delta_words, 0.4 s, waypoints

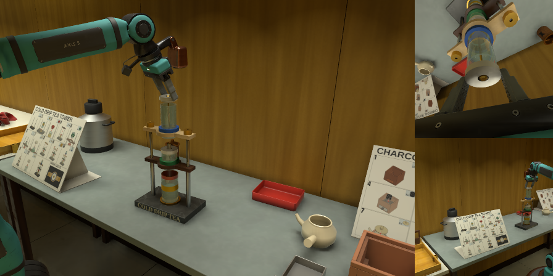R -122 198 1032, 36 90 26, -59 0 81, 56. Base. Camera 610, 0 32 95, 100 -1 0

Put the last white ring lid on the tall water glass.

R down 11 away 1 close 10 B500500500
